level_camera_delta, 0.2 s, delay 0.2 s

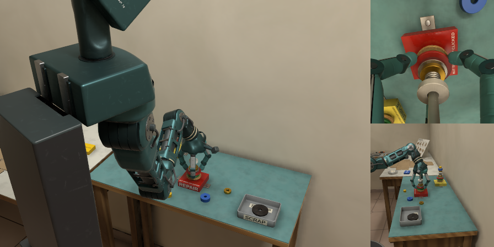R 17 887 1192, 0 100 -1, -90 0 -44, 50, tips 0 -33 152, 29 17 152, -29 17 152. Base. Camera 949, -1 50 87, 100 2 0

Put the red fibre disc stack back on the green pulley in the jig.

R500501500500499500502t500499500i501501500m499500500 B500500500
